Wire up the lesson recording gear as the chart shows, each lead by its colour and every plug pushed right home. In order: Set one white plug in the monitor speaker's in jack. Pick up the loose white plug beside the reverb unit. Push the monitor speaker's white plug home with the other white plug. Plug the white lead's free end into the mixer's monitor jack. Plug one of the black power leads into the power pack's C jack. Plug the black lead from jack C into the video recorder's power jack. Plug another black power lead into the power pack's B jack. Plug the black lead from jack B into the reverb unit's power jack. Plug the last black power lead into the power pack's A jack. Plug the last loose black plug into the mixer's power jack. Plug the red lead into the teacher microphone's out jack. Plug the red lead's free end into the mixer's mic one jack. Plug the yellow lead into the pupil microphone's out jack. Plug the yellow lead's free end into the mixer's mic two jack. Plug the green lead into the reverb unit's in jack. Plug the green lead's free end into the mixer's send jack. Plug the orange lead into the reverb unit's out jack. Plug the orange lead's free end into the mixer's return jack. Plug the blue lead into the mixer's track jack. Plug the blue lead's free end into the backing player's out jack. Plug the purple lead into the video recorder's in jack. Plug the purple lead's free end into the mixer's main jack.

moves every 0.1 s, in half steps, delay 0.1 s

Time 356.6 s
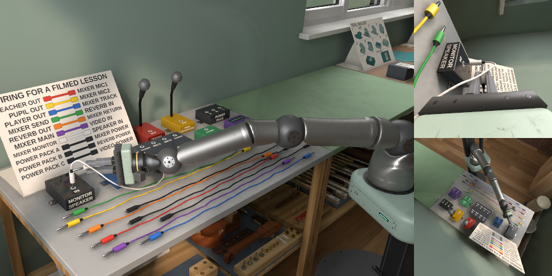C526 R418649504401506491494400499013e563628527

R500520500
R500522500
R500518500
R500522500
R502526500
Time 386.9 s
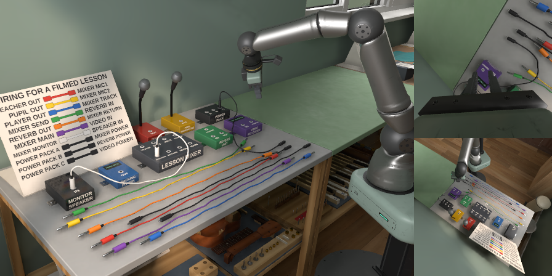C526 R554629609530588538499540408024e614552547

R532510456491478474500
R532516458493476474500
R530520460493476472500
R526528463491476472500
R524534467491478474500
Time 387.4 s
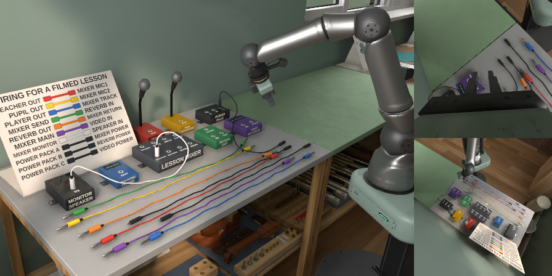C526 R562633597543581541529530409024e616552544

R521540473493478474500
R517544479491476472500
R513548485491476472500
R509550490493478474500
R506552494493480476500
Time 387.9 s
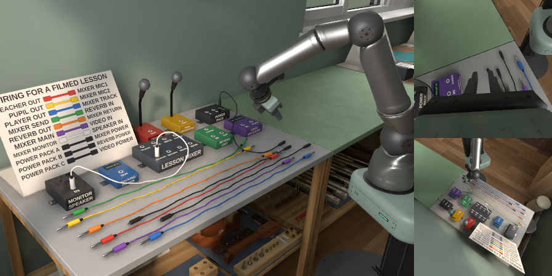C526 R567645591554571546555512417024e608556542

R504552498493482480500
R502552498495486486500
R500548500498492492500
R500534500
R500522500
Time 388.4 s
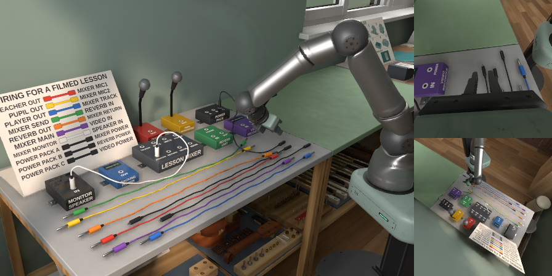C526 R568659591558564551566500425024e599561541

R500512500498500500500
hold
hold
hold
hold
R508504506500494500500
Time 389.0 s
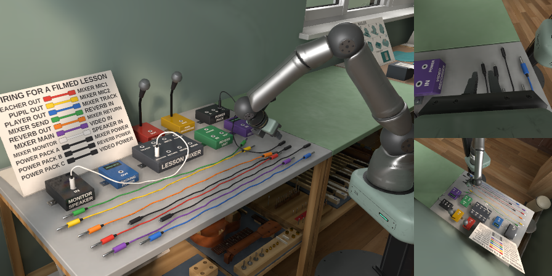C526 R568661591558565550566499425024e598562541

R517508513500488500500
R525514517500484500500
R527520521500484500500
R523524519500490500500
R517526515
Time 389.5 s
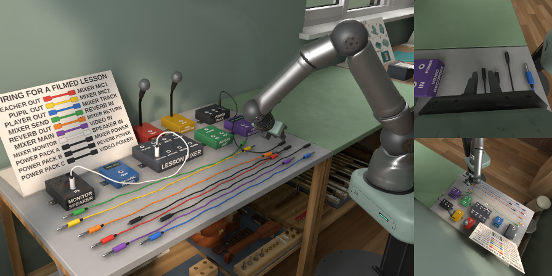C526 R574665595552565556574499433024e601560542

R510526509
R504522504
R500516502
R500512500
R500506500
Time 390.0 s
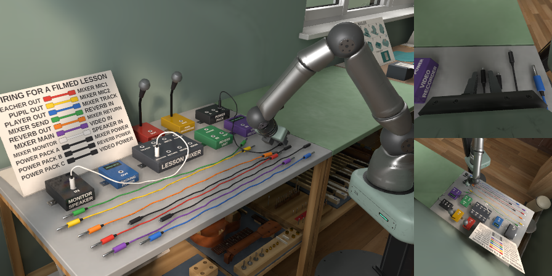C526 R575670597551565557574499433024e598562542

hold
hold
R500502500500500502476
hold
hold
hold
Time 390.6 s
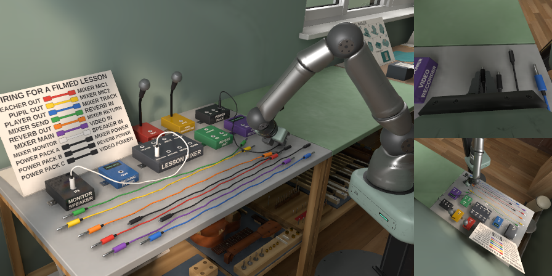C526 R575671597551565557574500433010e598562542

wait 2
R500494500
R500482500
R500466500498504506500
R500454500495508514500
R498448498495512522500
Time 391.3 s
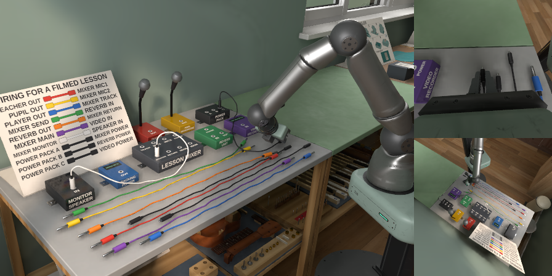C526 R575665597550567555573502432010e605558543

R496446498495514526500
R496446500493516528500
R496446502490518530500
R492446504490518532500
R490446505492516532500
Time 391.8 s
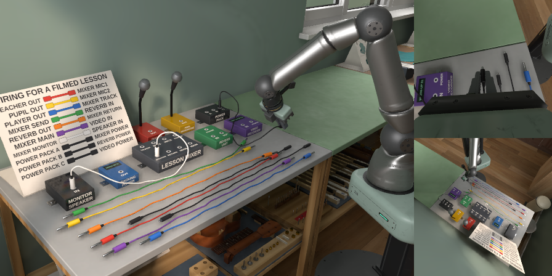C526 R574650597537582543560514421010e623548546

R489446511492516530500
R487448515492518530500
R483452519490518530500
R481454525490516532500
R476458531492516532500
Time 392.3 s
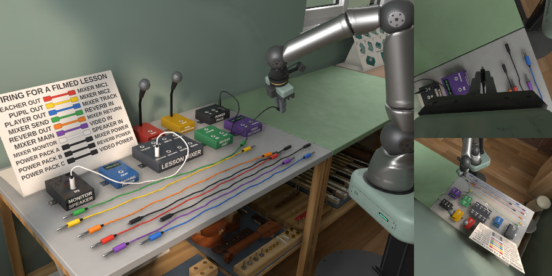C526 R570636601517594531541522411010e637545548

R474462535492518530500
R472470541492518530500
R472476545492516532500
R470482546492516532500
R467488550492516532500
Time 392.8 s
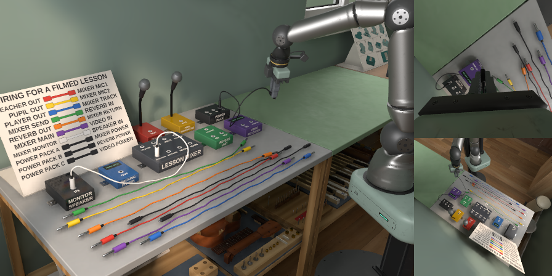C526 R563627611493597522519523405010e639544551

R467494550492516532500
R469502548492518530500
R470514544492518530500
R472526541492516532500
R478536531492516532500
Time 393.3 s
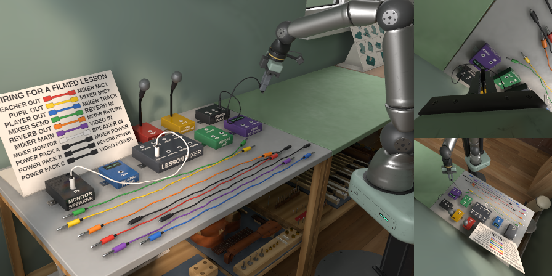C526 R554628624469593518497518402011e634546555

R483546521492516532500
R487552511492516532500
R492554506492516532500
R494556502492516530500
R496556500493514526500
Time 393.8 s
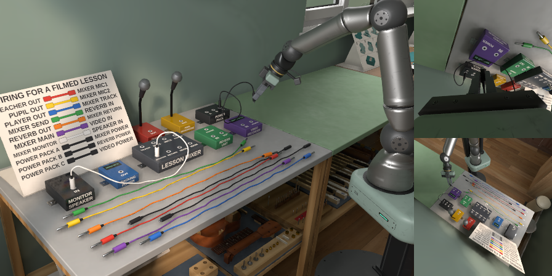C526 R550641629445582518478506403011e632547561

R498554498495510518500
R498550498497506510500
R498538500498502504500
R500524500
R500512498
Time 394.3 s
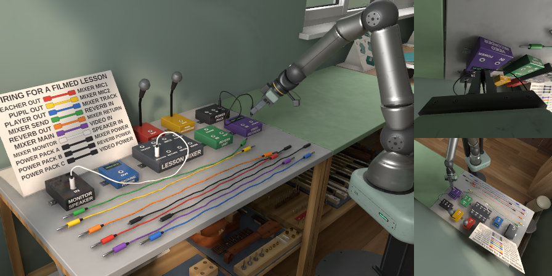C526 R549654629438576519471500404011e629549567

hold
hold
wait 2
R500502500
R500506502
R500508502
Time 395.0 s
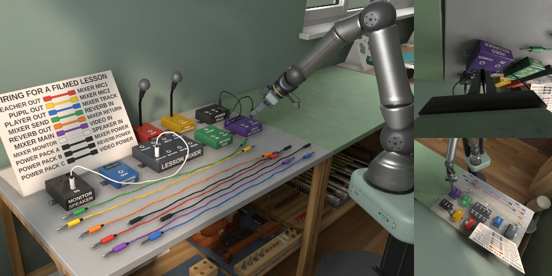C526 R549656629438576519471500404011e629550567

R500510500
R500512500
R500512500
R500512500
R502512500
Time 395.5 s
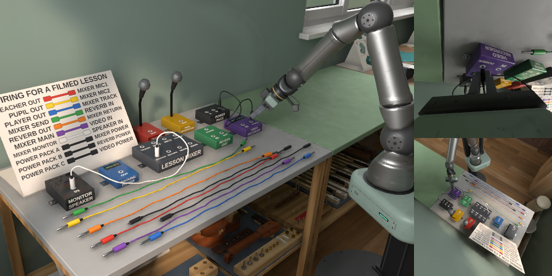C526 R549658629437576519471499404011e628550569

R500514500500502500500
R500516502
R500520502
R500522502
R500524502
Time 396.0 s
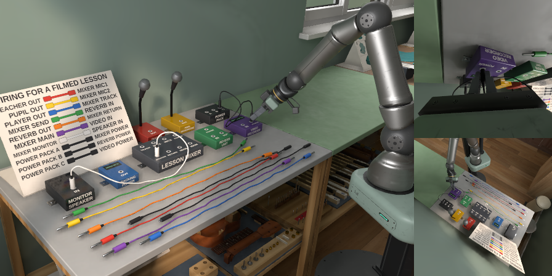C526 R549660629436575519471499404010e627551570

R500524502
R500528502
R500532502
R498502502500500498500
R500502502498500496500
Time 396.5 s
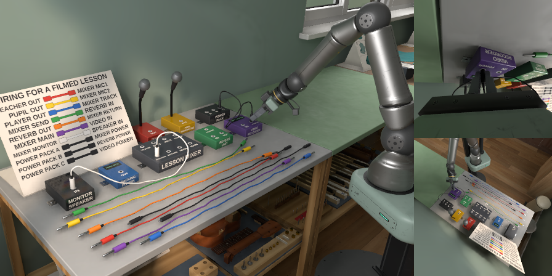C526 R549660629435574519471500404010e627551570

hold
hold
hold
hold
R502502502500500498514
hold
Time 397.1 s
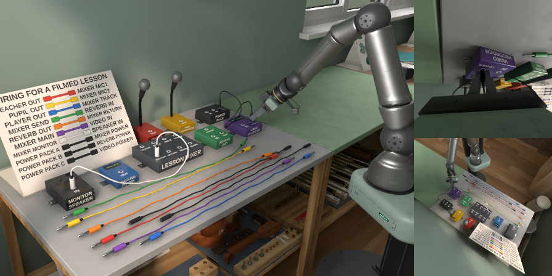C526 R549660629436575519471499404013e627551570

R500500500500500498500
hold
R500498500
R506492498
R514482495
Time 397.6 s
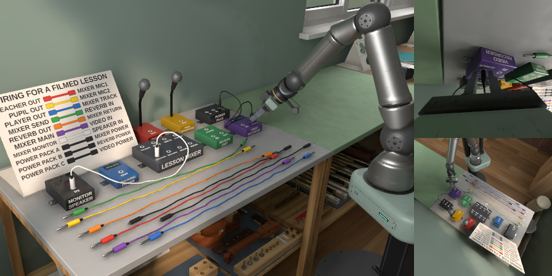C526 R549660629437575519471500404024e627551570

R522466491
R526454491
R524454491
R518464495
R510480497
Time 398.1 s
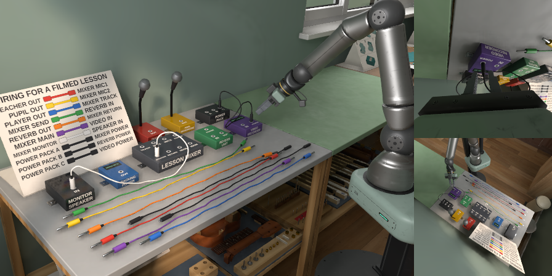C526 R556650627437575519471500404024e636546562

R504494500
hold
hold
R500484500498502500500
R498466498496504500500
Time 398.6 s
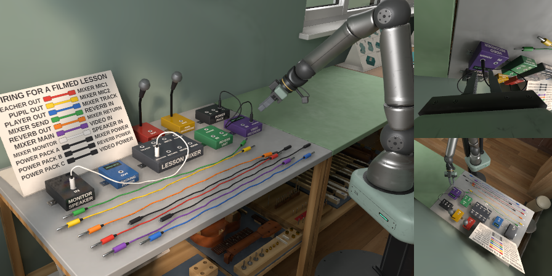C526 R556648627437576519471499404024e637546561

R496444492490508497500
R491430483484514495500
R480430465478520495500
R467446448474522495500
R456468432472524495500
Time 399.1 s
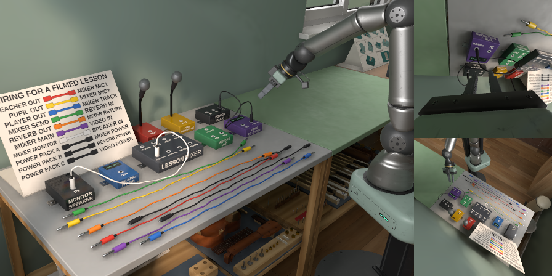C526 R553632621442580515459487410024e644544554

R448486419472524495500
R446496413472524495500
R446498415472524493500
R444500413472524493500
R442502413472524495500
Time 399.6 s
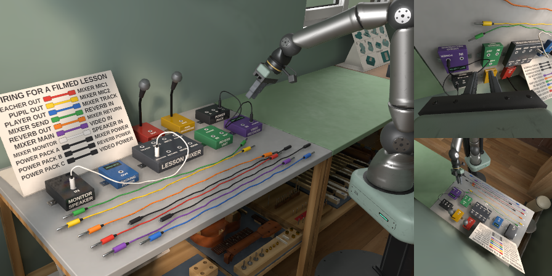C526 R539629599450586506439470427024e639544551

R444500413472524497500
R446500413472522495500
R444500413472522495500
R444502413472524495500
R444500413472524495500
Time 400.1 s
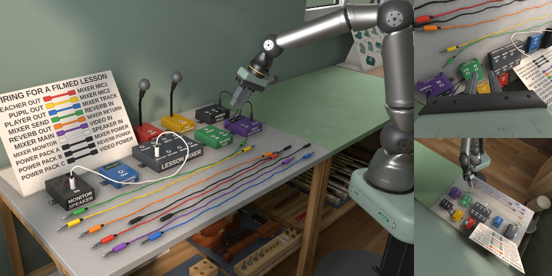C526 R524629574455589494423458452024e630546549

R444498413472522495500
R444500413472522495500
R444500413472524495500
R444498413472524495500
R442498413474522495500
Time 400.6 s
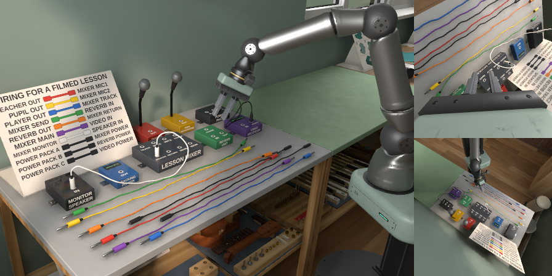C526 R509629550458589481413455483024e618551545

R442498413474522495500
R444498413472524497500
R444498415472524497500
R442498413472522495500
R442498413472522495500
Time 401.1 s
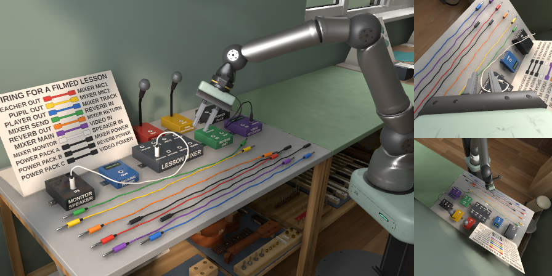C526 R493628526457584468410460514024e605558539

R442498413472524495500
R442498415474524495500
R442502415474522497500
R444508417472522497500
R444518419472524495500
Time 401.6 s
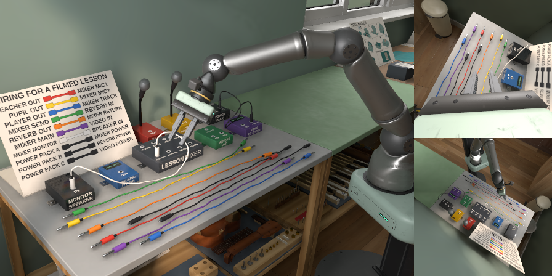C526 R479628504454578458413471540024e595565533

R450536425472524495500
R457554438472524497500
R466572454474524497500
R476582467474522497500
R485588481478518497500
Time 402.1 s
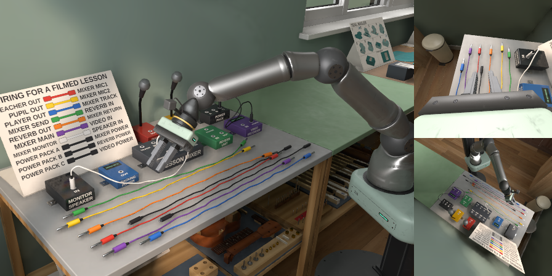C526 R466642484447568449425491566024e583580527

R492586494484514497500
R498566498492508498500
R500544500496504500500
R500522502
hold
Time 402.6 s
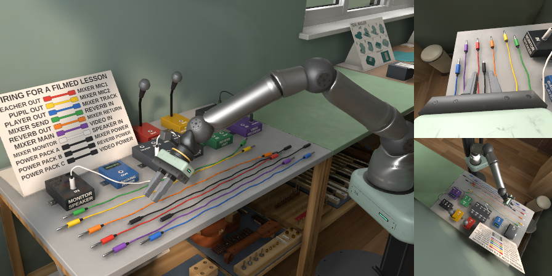C526 R465660482444564447432500573024e578585530

hold
hold
hold
R492504492
R481510483
R471518472
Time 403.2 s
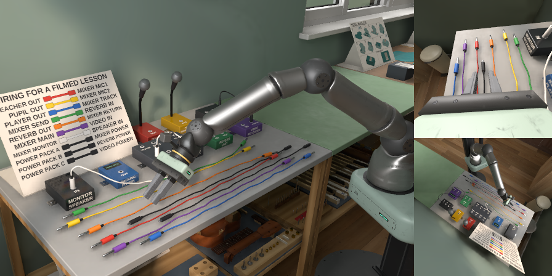C526 R463661481444564447432500573024e577588529

R466520470502500500497
R469526472
R479526479500502500495
R487522487
R492516496
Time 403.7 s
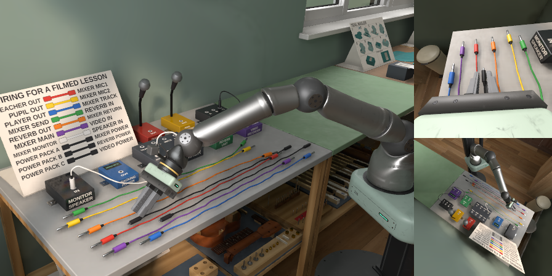C526 R456667474444565448432500573016e572599523

R496510502
R498504502
R498504502
R498506502
R498508502
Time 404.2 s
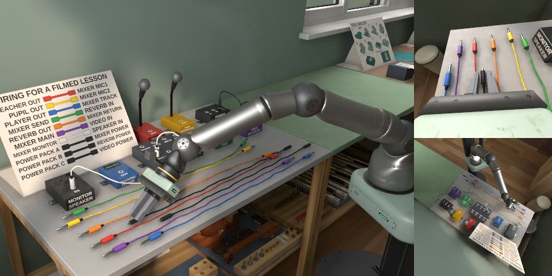C526 R455669474444564448432500574016e571601523

R500508500
R500508500
hold
hold
R500506500502500500484
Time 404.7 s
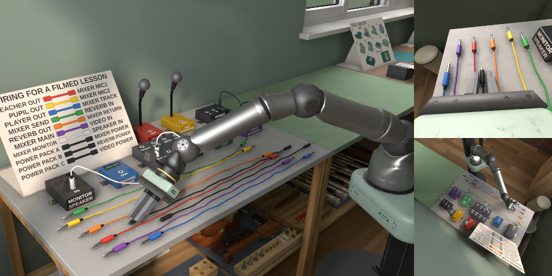C526 R455670474443564448432500574016e571601523

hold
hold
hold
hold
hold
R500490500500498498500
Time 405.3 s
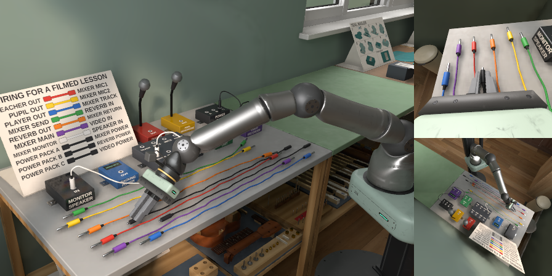C526 R455670474443564448432499574011e571601523

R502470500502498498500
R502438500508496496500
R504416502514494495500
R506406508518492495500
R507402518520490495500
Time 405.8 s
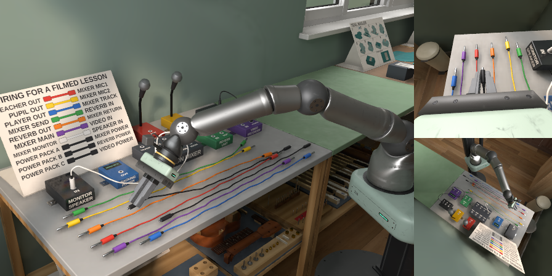C526 R456653475448571452429495570011e574596519

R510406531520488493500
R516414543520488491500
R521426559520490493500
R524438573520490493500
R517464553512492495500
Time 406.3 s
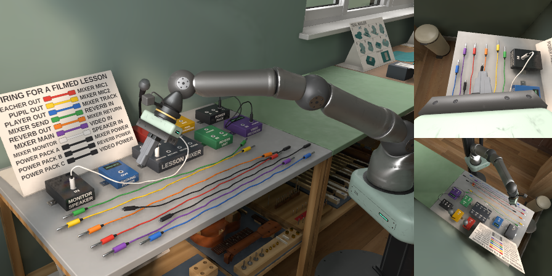C526 R460630489457582462421487560000e575593523

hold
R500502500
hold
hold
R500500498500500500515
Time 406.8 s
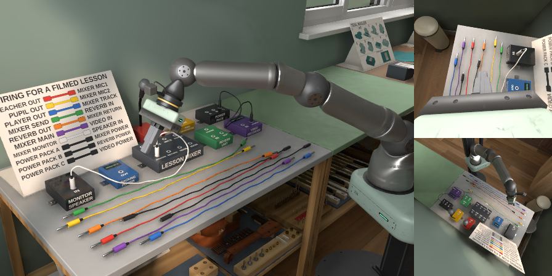C526 R461629491459583463420486559000e574593524

R500504492
R501512482498502502509
R499528474492506504500
R499542472488512503500
R497558478482516507500
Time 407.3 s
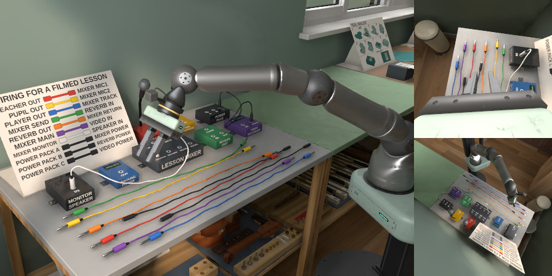C526 R461635486455580461423488563024e577590521

R499566486478518509500
R498568494478520509500
R496570496478520509500
R498568500480518507500
R500562500486514505500
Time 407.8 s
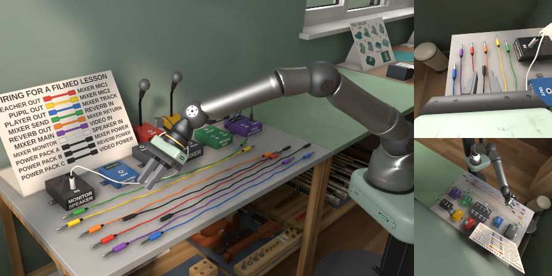C526 R460652484443569455435497576024e580585523

R500548500492508504500
R498532500
R500514500498500500500
R500504500
hold
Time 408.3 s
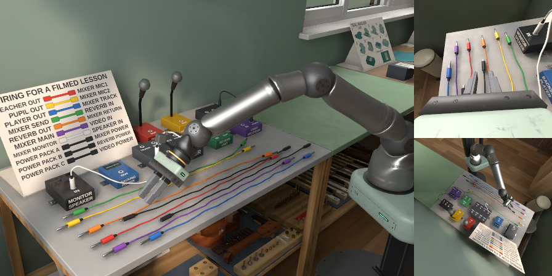C526 R460661484439565454440500580024e577587527

hold
hold
R490502491
R479506485
R469514478
R463518474500500502497
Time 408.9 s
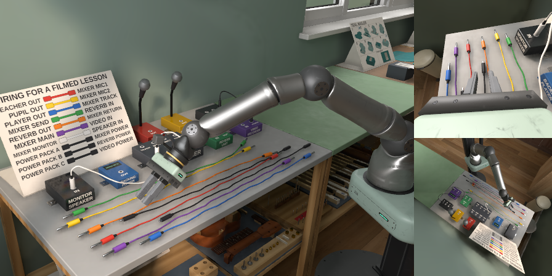C526 R457662482440565454439500580024e575592524

R469524476
R479526483500500500495
R487522489
R494516494
R500508496
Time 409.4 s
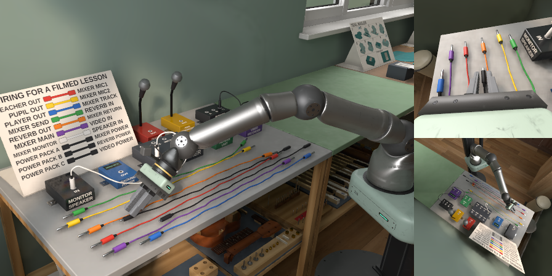C526 R451668477440565454439500579016e571602520

R502504494
R504504492
R504506492
R504508496
R502510498
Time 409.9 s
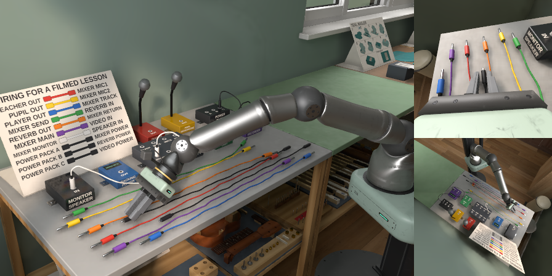C526 R452670475439565454439500580016e571602520

R500506500
hold
hold
R500502500500500500484
hold
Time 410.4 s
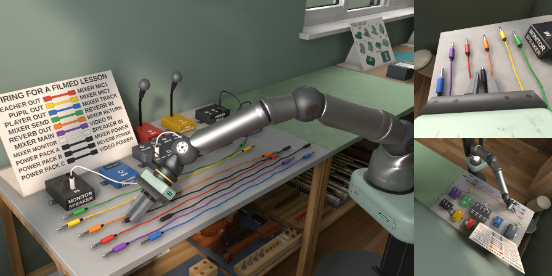C526 R452671475439564454439500580013e571602520

hold
hold
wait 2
R500488502
R500468502504498498500
R500436500508496496500
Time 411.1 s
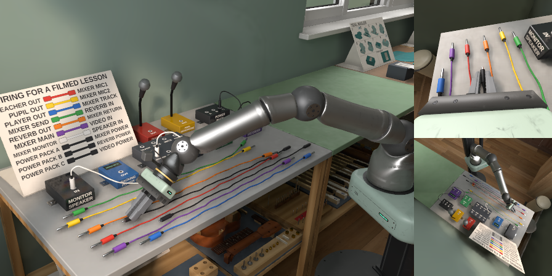C526 R452667476440565454439499579011e572601519

R502416500512494495500
R505404510516490495500
R509402518520488493500
R510406531520488491500
R516412541520488491500
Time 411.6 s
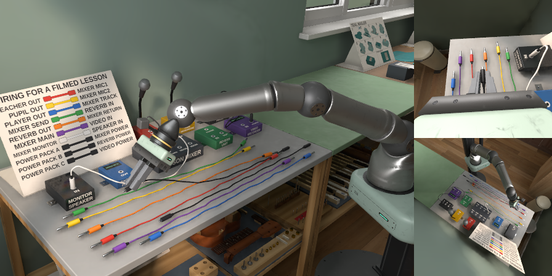C526 R454642479448575460432491572011e574598518

R521424559520488493500
R526436573520488493500
R532454586520488491500
R533468594520488491500
R535480600520488491500
